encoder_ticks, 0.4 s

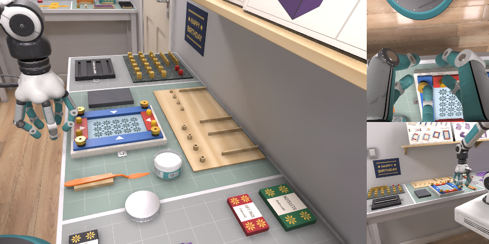R joints 13 -16 139 0 57 -29, 354 -69 74, 0 0 -100, 97 26 0, 50, tips 0 -33 147, 31 -10 146, 20 26 146, -19 27 147, -31 -10 147. Torso joints 505. Base. Camera 287 -686 462, 51 66 -55, 81 -58 6
2201,1870,3630,2050,2693,1724,50,0,-33,147,31,-10,146,20,26,146,-19,27,147,-31,-10,147,505,0,0,2048

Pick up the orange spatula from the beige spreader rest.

2201,1870,3630,2050,2693,1724,53,0,-36,148,36,-12,148,21,29,147,-21,29,148,-36,-12,148,505,0,0,2048
